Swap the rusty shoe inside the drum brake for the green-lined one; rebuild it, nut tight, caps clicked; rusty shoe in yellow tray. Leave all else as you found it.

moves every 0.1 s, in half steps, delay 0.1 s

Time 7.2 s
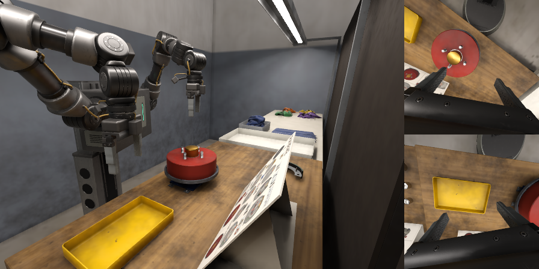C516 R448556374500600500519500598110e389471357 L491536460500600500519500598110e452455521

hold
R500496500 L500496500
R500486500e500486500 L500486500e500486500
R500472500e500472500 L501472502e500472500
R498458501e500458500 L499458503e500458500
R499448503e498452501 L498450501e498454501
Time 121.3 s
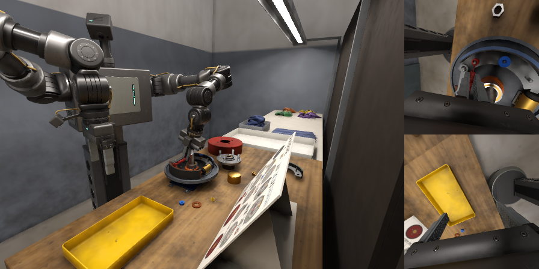C516 R428561378500600500428500570110e373471358 L482583453472594517580533450010e522493495

L505414504500498500500
L524414511499494498500e494428535
L546428523499492498500e496432550
L575460535499486498500e507458562
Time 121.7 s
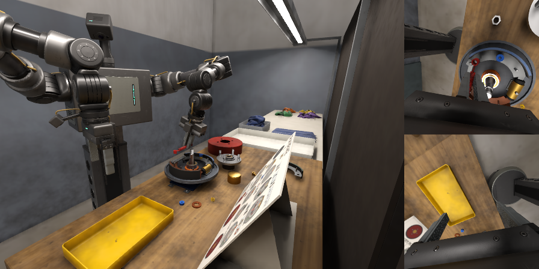C516 R427561378500600500428500570110e373471358 L485568455472595516582532452010e521480502

L596492545501482497500e518492569
L606516551500480496500e521508570
L606524551498482494500
L605524549498482494500
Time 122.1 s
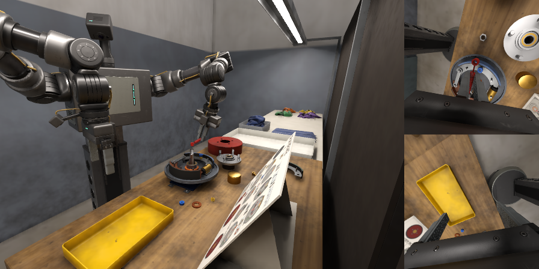C516 R428561379500600500428500570110e373471358 L506567465472595511588530464010e525479516

L603524550498480494500
L603524550498480494500
L606524551498480494500e508514538
L606524551500480496500e506512527
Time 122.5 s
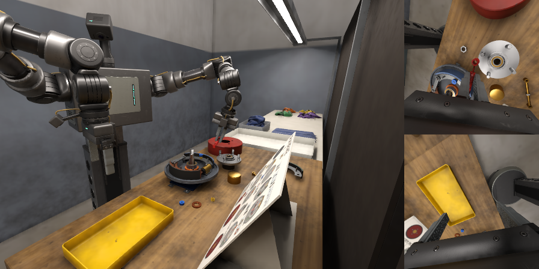C516 R428561378500600500428500570110e373471358 L525571473474596507593527474010e527483526

L605524549500480493500
L605524549500480493500
L605526549500482493500
L599536546500482496500
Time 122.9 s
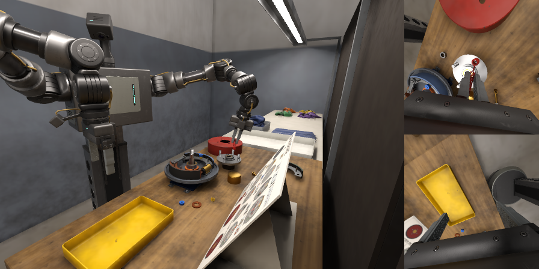C516 R428561378500600500428500570110e373471358 L546576483476597503596524487010e529487528

L585552540500484496500
L561568528500490496500
L536580515500494496500
L514584503501498497500
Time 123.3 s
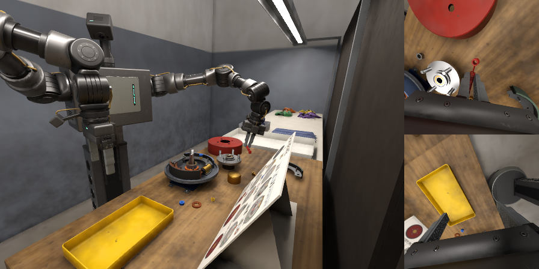C516 R428561379500600500428500570110e373471358 L561587491478598501598522496010e530497525

L503582498e506568487
L501568497e503562491
L498552501e500540496
L499528498e500518496
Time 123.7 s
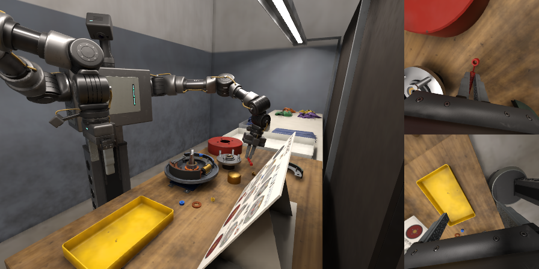C516 R428561378500600500428500570110e373471358 L563604491479598501598521497010e531508523

hold
hold
hold
L500502500
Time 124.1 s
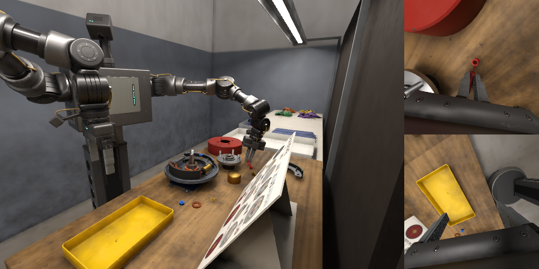C516 R428561378500600500428500570110e373471358 L562604491479598501598521497010e531509523

L500502500500500500510
L500502500500500500509
hold
hold
L500490500
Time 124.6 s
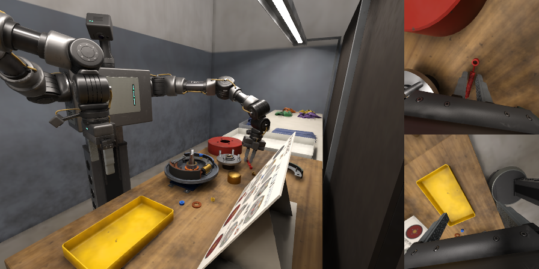C516 R428561379500600500428500570110e373471358 L563605491479598501598521497019e531509522

L503470501
L504442500
L502418499
L487408494500502500500
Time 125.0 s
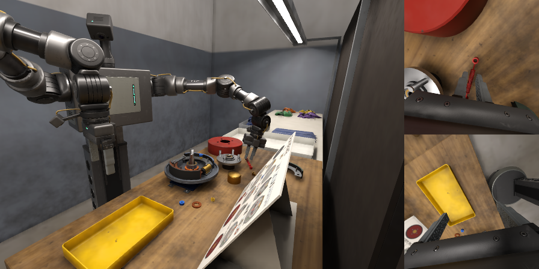C516 R428561378500600500428500570110e373471358 L563595491479598501598521497019e531503524

L467412486501506497500
L441432474500510496505
L418460465500514496500
L405482459500516496500e496476524
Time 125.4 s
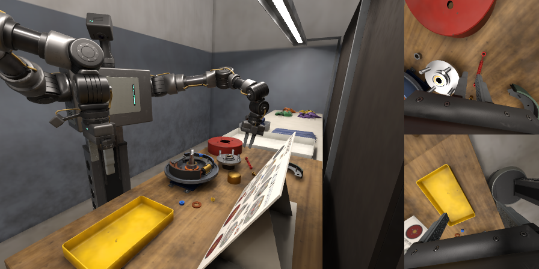C516 R428561379500600500428500570110e373471358 L552581486482598501598518491020e530493532

L400494455500516496500
L397498455500516496500
L397500455498516494500
L399500453498518494500e497484469
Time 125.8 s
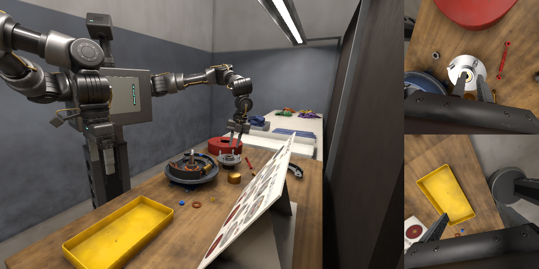C516 R428561378500600500428500570110e373471358 L532580477487599503597513480024e530491532

L399500453498518494500e493476452
L399498453500518496500e493474448
L397498455498516497500
L398498452497516495500
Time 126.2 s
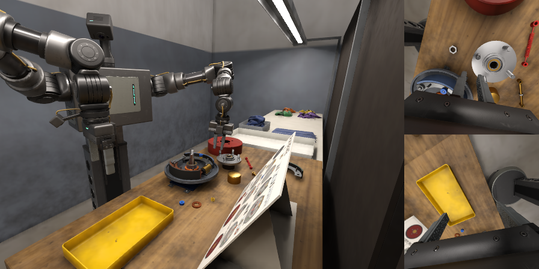C516 R428561378500600500428500570110e373471358 L515580469492600503595509469024e528487521

L397500455497516495500
L397498455497518495500
L399498453497518495500e472488409
L403498456497516495500e465486406
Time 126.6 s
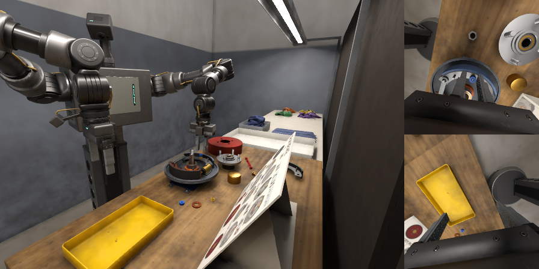C516 R428561379500600500428500570110e373471358 L494579460496600502591504458024e524486505

L410498460498514497500e461488411
L426500467498512497500
L445500474499510498500
L467500486499506498500
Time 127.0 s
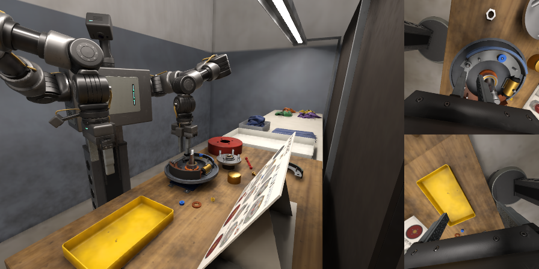C516 R428561378500600500428500570110e373471358 L477579453500600501586501450024e517484489

hold
L497500499
hold
hold
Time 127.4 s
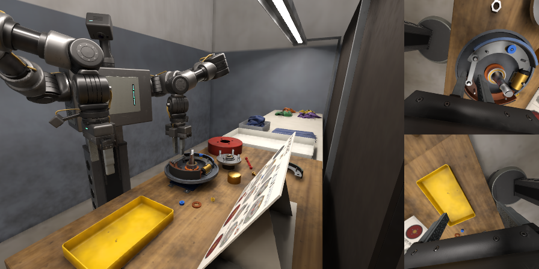C516 R428561379500600500428500570110e373471358 L474579451500600500586500448024e516484487

hold
hold
L500516500
L500534500500502500500
L500540500
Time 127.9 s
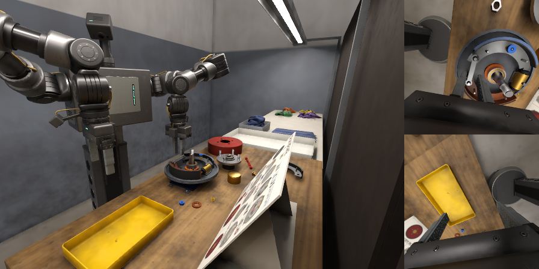C516 R428561379500600500428500570110e373471358 L474582451500600500585500448024e516486486

L501534502
L500520500
L498508501
hold
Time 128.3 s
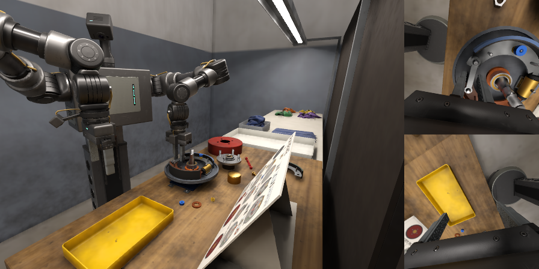C516 R428561378500600500428500570110e373471358 L474587451500600500585500448024e516490485

L499500503500500500476
hold
hold
L500500500
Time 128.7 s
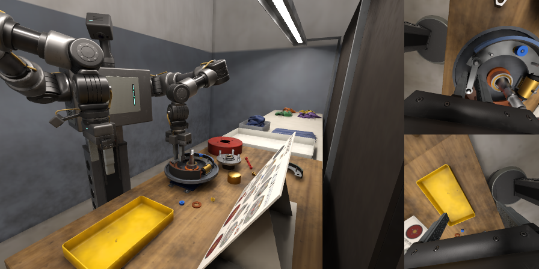C516 R428561378500600500428500570110e373471358 L474587451500600500585500448013e516490485

hold
hold
L500480500
L500458500
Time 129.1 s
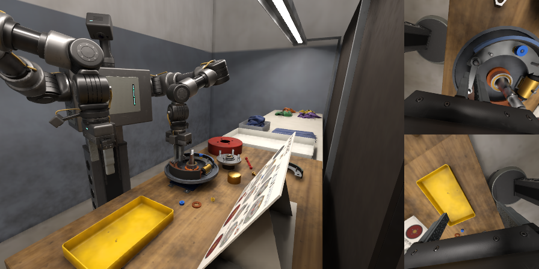C516 R428561378500600500428500570110e373471358 L474587451500600500585500448013e516490485

L503436505500502500500
L509434513500508500500
L528452537500524500500e515458557
L548478560500538500500e530480580
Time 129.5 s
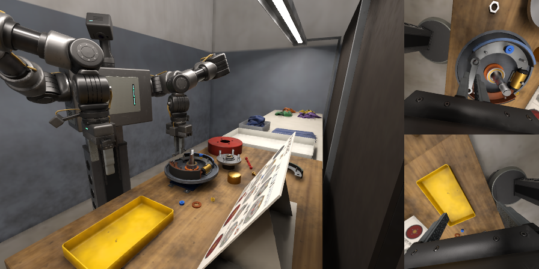C516 R428561378500600500428500570110e373471358 L475575453500600500583500444013e517480492

L561506577500548500500e540504596
L566524584500554500500e541522600
L567532585500554500500e537530605
L566532584500554500500
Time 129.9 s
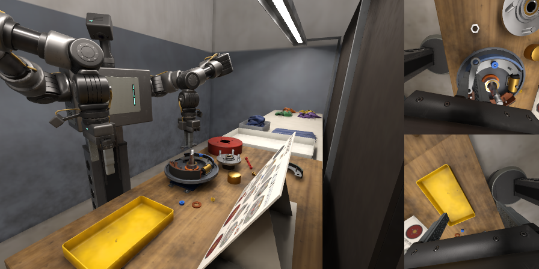C516 R428561379500600500428500570110e373471358 L490578470500600499555500417013e526483513

L563532583502554499500
L564534585502556499500
L564536580500554500500
L561540577500550500500
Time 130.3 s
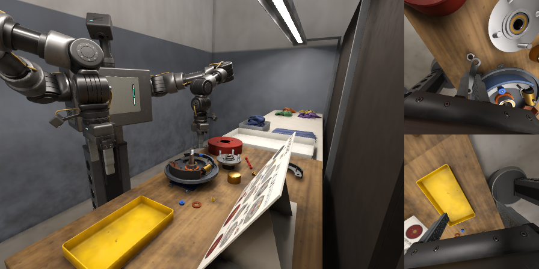C516 R428561378500600500428500570110e373471358 L501584485499600500525500403013e530492536

L549552561499542498500e498538575
L536562546501530497500
L519566526501518497500
L509562511500508500500
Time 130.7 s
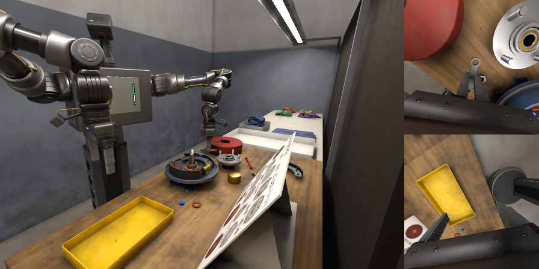C516 R428561379500600500428500570110e373471358 L510595496500600500499500400013e530500547

L502554503
L501542502
L500524500
hold
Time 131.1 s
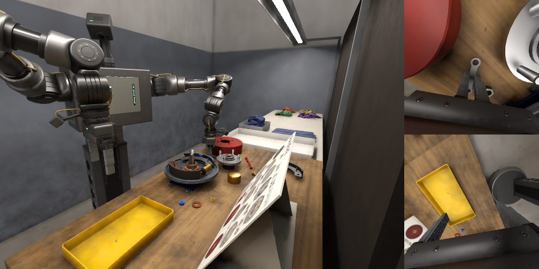C516 R428561379500600500428500570110e373471358 L511605497499600500497500400013e530506546

hold
hold
R515506516500486500460 L499502498500500500511
R532512534500468500460 L500498500
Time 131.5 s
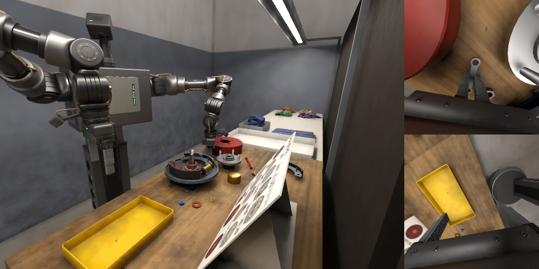C516 R428561379500600500428500569110e375471358 L511605497499600500497500400013e530506546

R553518556500448500460 L500482500
R567522571500434500460 L504460502
R575526580500426500460e597506551 L514436507
R577528583500424500460e598506560 L529422515
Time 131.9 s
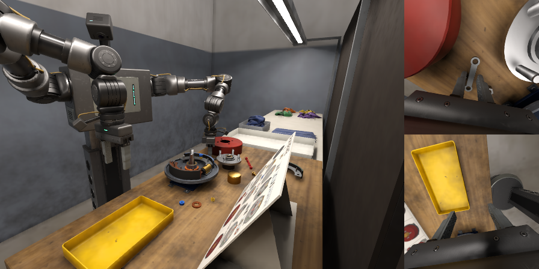C516 R439565390500600501407500537058e391472365 L512600497499600500497500400024e530502549

R577528586500422500471 L546418520
R577528586500422500500 L559418526e481460552
R579526585499422498500 L566418529e480462546
R577528583499422498500 L564420530e479458542
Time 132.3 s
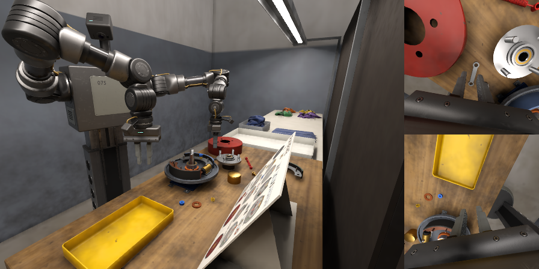C516 R455571407499600500401499484022e410475380 L521584502499600500497500400024e526493560

R574526578502426499500 L559426526e481458534
R567524571502432499500 L553432523e484462522
R551518553501448497500 L540448517e489470512
R535512537499464498500 L528464510e492474505
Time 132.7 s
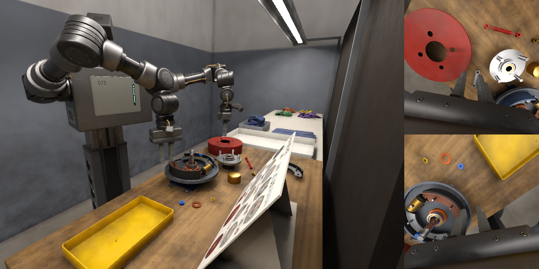C516 R469576422499600500421499438022e423478395 L533569507499600499497499400024e523486565

R516506518499482498500 L513482506e494480499
Le497492499
hold
hold
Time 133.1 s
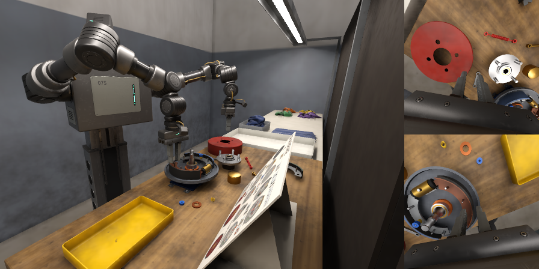C516 R473577426500600500429500429022e425478398 L536566508499600500497500400024e522484565

hold
R500512500
R498526501
R497536499501500502500
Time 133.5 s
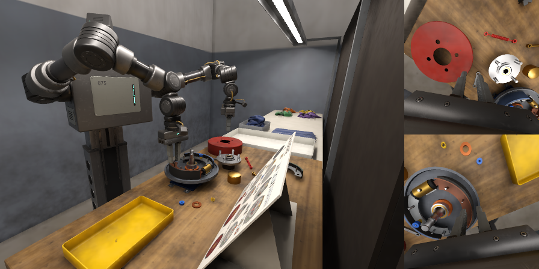C516 R473580426500600500429500430022e425480398 L536566508499600500497500400024e522484565

R499538498
R500534500
R498526501
R498514501
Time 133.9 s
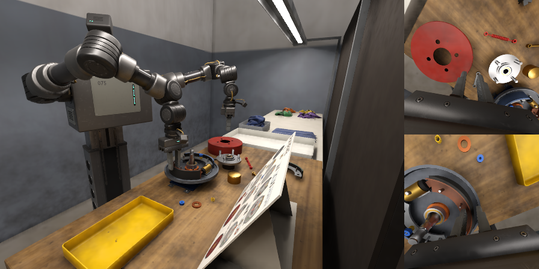C516 R473586426499600500429500430022e427485398 L536566508499600500497500400024e522484565

hold
hold
R500498500500500500478
hold
R500500500
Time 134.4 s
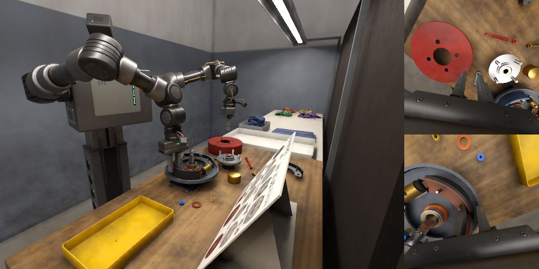C516 R472587426499600500429500430022e427485398 L536566508499600500497500400024e522484565

hold
hold
hold
hold
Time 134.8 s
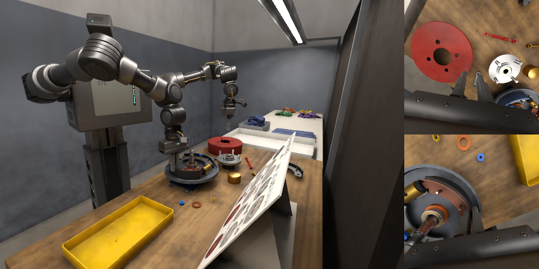C516 R473587426500600500428500430006e427486398 L536566508499600500497500400024e522484565

hold
R497478499
R497454499
R497426499
R495414496502504499500e476436499
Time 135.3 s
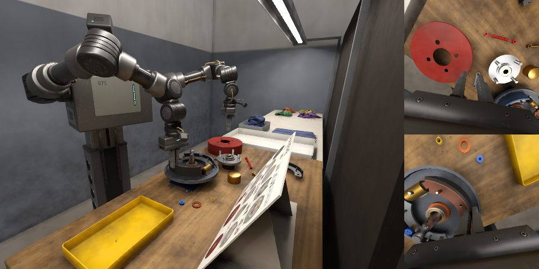C516 R472580426499600500429499430006e425480398 L536566508499600500497500400024e522484565

R488412474501520497500
R476430449499538498500
R465472423500556500500
R458512406501570502500
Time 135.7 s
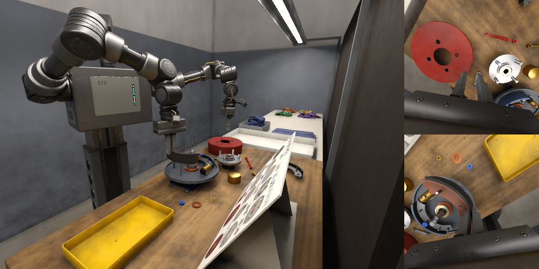C516 R467567415500600500411500454006e417471391 L536566508499600500497500400024e522484565

R455534401501576502500
R453538402500576500500
R453540402499576498500
R452540403499574498500e448536434
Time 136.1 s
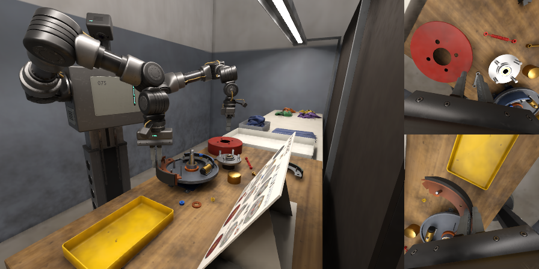C516 R458575395500600500400500506006e407479374 L536566508499600500497500400024e522484565

R453538402500574500500e445530440
R454538403500574500500
R458536408498570501500 L500500500
R461532418498564501500
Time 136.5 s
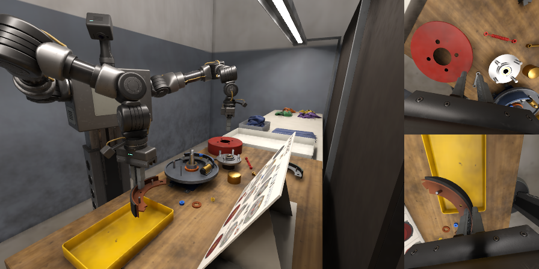C516 R450582378500600501413499549006e396486363 L536566508499600500497500400024e522484565

R469524437500550500500
R478516455499534498500
R489506479497518499500
R496500493498506501500
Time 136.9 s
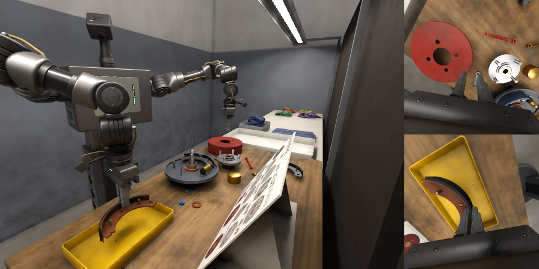C516 R445586368500600500429500571006e390491358 L536566508499600500497500400024e522484565

hold
hold
hold
R499516503499504498500
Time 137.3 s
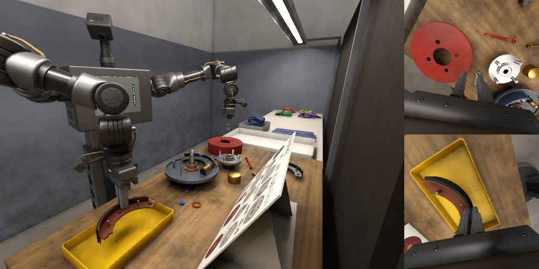C516 R445586368499600500429499570006e390491358 L536566508499600500497500400024e522484565

R499534506499508498500
R499548506
R499548503500504500500
R500540500e507526500
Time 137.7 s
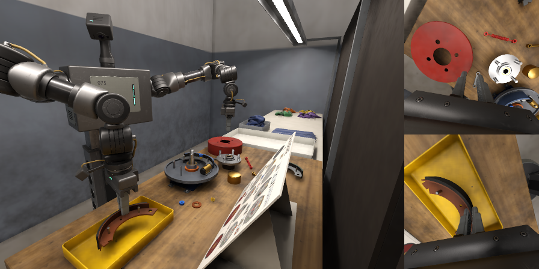C516 R445595369500600500432500573006e391497358 L536566508499600500497500400024e522484565

R500528500e506514501
R500514500e503506501
Re504500502
hold
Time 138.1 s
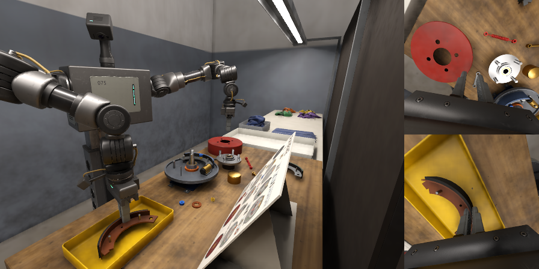C516 R445599369500600500432500573006e392499358 L536566508499600500497500400024e522484565

hold
R500502500500500500516 L511506498500486500500
R498498501 L523512495500470500500
R498484501 L537520491500454500500
